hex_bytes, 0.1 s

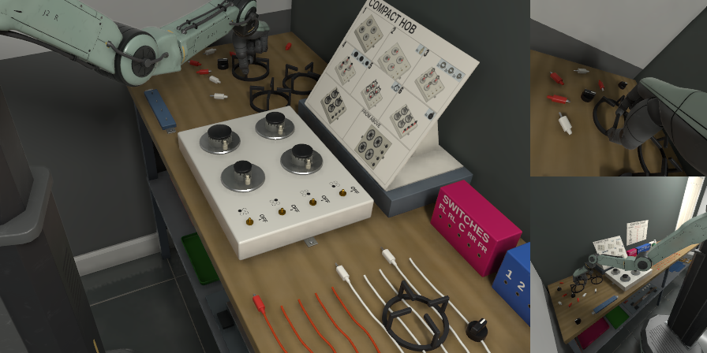R -42 696 1309, 3 100 9, 24 -9 97, 16, tips 20 31 148, 21 81 149, 8 53 79, -13 49 71. Base. Camera 1559, 0 64 77, 100 -1 0

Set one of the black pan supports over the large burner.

7FF8027F8800800800FC48008008008008008008008077F2800800800800800800
